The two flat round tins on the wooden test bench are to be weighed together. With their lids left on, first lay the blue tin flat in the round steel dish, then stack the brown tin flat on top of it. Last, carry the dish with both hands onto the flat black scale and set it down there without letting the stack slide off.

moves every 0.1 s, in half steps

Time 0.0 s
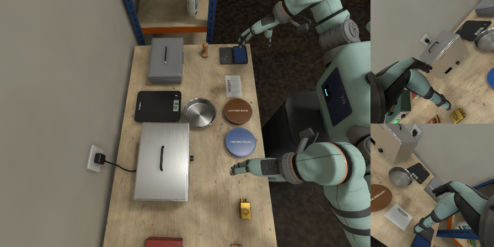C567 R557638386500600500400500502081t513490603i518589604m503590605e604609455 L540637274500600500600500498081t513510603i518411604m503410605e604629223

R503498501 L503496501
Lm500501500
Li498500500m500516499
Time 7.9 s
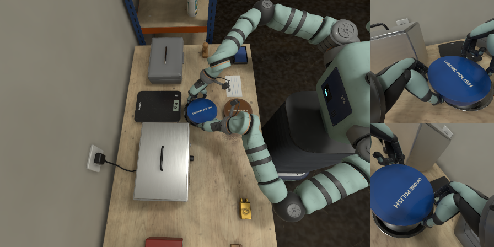C567 R504688358505599487405500469037t506506604i510574605m506537561e572639429 L513689332483584551595500532039t506496604i510425604m505463561e574668251

R504504496493498499500 L502498508495500498500
R505512497485498496500 L501500511487500495500
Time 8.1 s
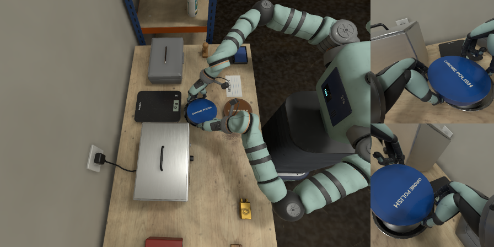C567 R504689358505599484405500469037t506506604i510574605m506537561e572640430 L513689332483586548595500532039t506496604i510425604m505463561e574668252

R505522502479500493500 L501500515480500492500
R505528502471500492500 L499502516473502491500
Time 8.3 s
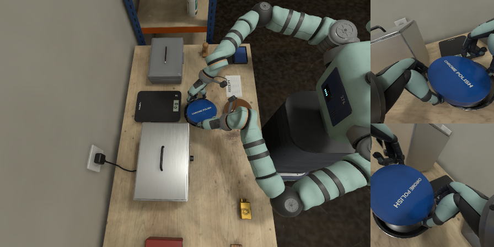C567 R504693359508597475405500469037t506506604i510574605m506537561e572643432 L513690333486590541595500532039t506496604i511426604m505463561e572666255

R504528500471498492500 L499502516474502493500
R504524498477498494500 L501504515479500493500
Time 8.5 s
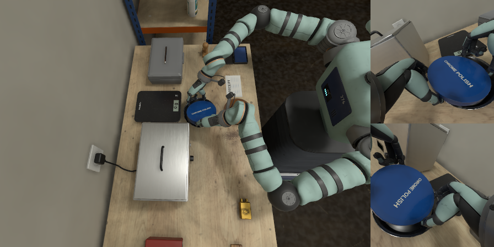C567 R504696359511593466405500469037t506506604i510574605m506537561e573649434 L512691334489594532595500532039t506496604i511426604m505463561e570663259

R504514496487498495500 L501504511488500495500
R505504493 L503504505
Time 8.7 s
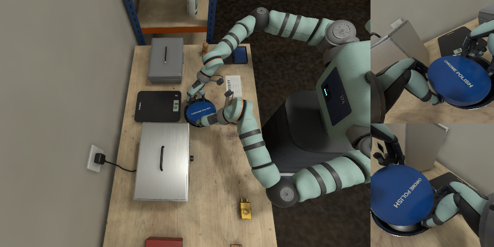C567 R504698359513592463405501469037t506506604i510574605m506537561e573652435 L512692335490595528595500532039t506496604i511426604m505463561e569662261

R506498490497500499500
hold
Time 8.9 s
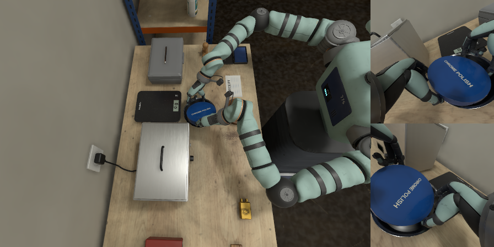C567 R504698359513592462405501469037t506506604i510574605m506537561e573652435 L512692334490595528595500532039t506496604i511425604m505463561e569662261

L503498505
hold
R506496495 L503498505
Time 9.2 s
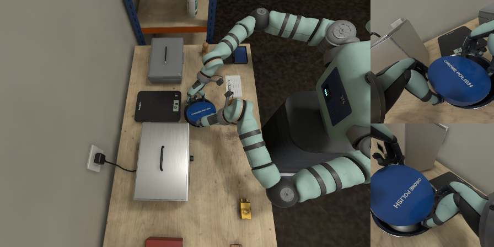C567 R504698359513592462405501469037t506506604i510574605m506537561e573652435 L512692334490595528595500532039t506496604i511426604m505463561e569662261

R503500505t506502501i502497501 L506494495t507497501i502503501
R500502513t506500501i502499501m500500501 L511488481t507500501i502500501m500500501
